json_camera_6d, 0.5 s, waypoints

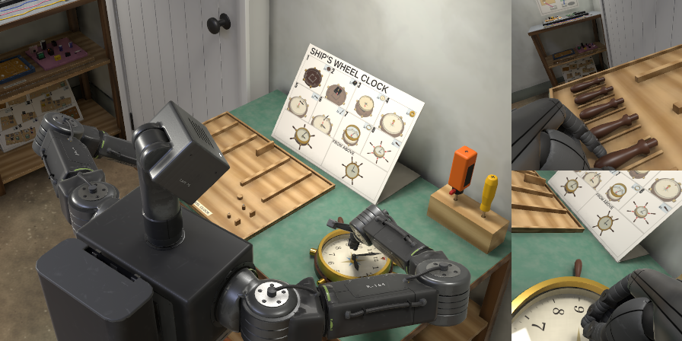R 233 180 1674, -19 72 67, 34 -60 73, 0, tips 14 41 103, 20 46 105, 5 37 102, -9 37 47, -18 35 43. L -204 20 1946, 37 49 79, 65 47 -60, 4, tips 13 -26 104, 13 -49 106, 5 -36 60, -8 -34 53, -17 -33 48. Base. Camera 2054, -1 -78 -63
{"right": {"position": [0.233, 0.180, 1.674], "rotation": [-0.923, -0.362, 0.132, 0.338, -0.595, 0.729], "gripper": 0.000, "thumb": [0.014, 0.041, 0.103], "index": [0.020, 0.046, 0.105], "middle": [0.005, 0.037, 0.102], "ring": [-0.009, 0.037, 0.047], "little": [-0.018, 0.035, 0.043]}, "left": {"position": [-0.204, 0.020, 1.946], "rotation": [0.669, -0.729, 0.146, 0.647, 0.473, -0.598], "gripper": 0.004, "thumb": [0.013, -0.026, 0.104], "index": [0.013, -0.049, 0.106], "middle": [0.005, -0.036, 0.060], "ring": [-0.008, -0.034, 0.053], "little": [-0.017, -0.033, 0.048]}, "base": [0.000, 0.000, 0.000]}

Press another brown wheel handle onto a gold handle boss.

{"right": {"position": [0.231, 0.183, 1.676], "rotation": [-0.920, -0.370, 0.133, 0.342, -0.587, 0.733], "gripper": 0.000, "thumb": [0.015, 0.054, 0.098], "index": [0.018, 0.038, 0.102], "middle": [0.004, 0.035, 0.102], "ring": [-0.008, 0.036, 0.047], "little": [-0.017, 0.035, 0.043]}, "left": {"position": [-0.215, 0.028, 1.943], "rotation": [0.678, -0.721, 0.141, 0.637, 0.480, -0.603], "gripper": 0.006, "thumb": [0.013, -0.025, 0.104], "index": [0.013, -0.050, 0.106], "middle": [0.005, -0.036, 0.059], "ring": [-0.008, -0.034, 0.053], "little": [-0.017, -0.033, 0.048]}, "base": [0.000, -0.001, 0.001]}
